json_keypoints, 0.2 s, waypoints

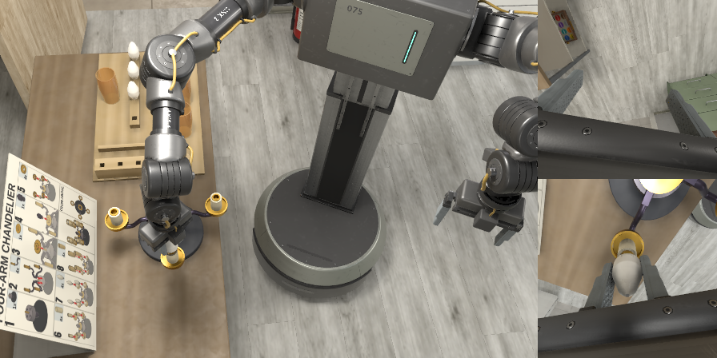R 651 -296 201, 0 0 -100, -92 39 0, 34. L 506 291 444, 0 0 -100, 0 100 0, 110. Base. Camera 1109 33 1369, -52 -13 -85, -34 94 6
{"right": {"points": [651.1, -296.2, 321.2, 676.1, -307.0, 201.3, 626.9, -285.8, 201.1]}, "left": {"points": [506.1, 291.2, 563.6, 506.0, 356.2, 443.6, 506.1, 226.2, 443.6]}, "base": [0.0, 0.0, 0.000]}

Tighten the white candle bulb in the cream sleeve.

{"right": {"points": [651.0, -296.6, 321.6, 657.4, -320.3, 201.7, 645.5, -273.2, 201.6]}, "left": {"points": [506.3, 290.6, 564.4, 506.4, 355.6, 444.4, 506.4, 225.6, 444.4]}, "base": [0.2, -0.1, 0.001]}
